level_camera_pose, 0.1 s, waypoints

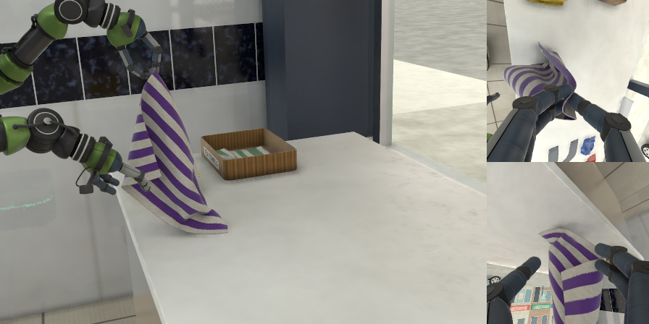R -283 460 1308, 33 75 58, -91 8 41, 69, tips 0 -44 146, 12 42 147, -12 42 147. L -230 232 1463, 42 90 13, 86 -43 26, 0, tips 0 7 145, 12 -3 146, -12 -5 147. Base. Camera 644, -2 30 95, 100 5 0
R429615577533575558409508541069t500500500i500500500m500500500 L442558616542590513586457526000t500500500i500500500m500500500 B500500500

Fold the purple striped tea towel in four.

R431614579523572566404505528069 L443558616542590513587457525000t500477487i500519490m500519490
